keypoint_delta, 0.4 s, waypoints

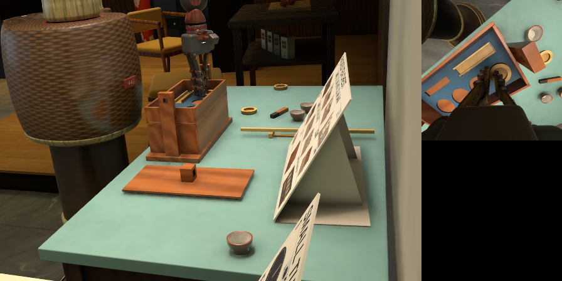R -61 398 1500, 0 100 -1, 76 0 64, 9. Base. Camera 1313, -3 35 93, 100 9 0

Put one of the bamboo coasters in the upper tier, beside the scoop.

R498500499496501495511500508 B500500500
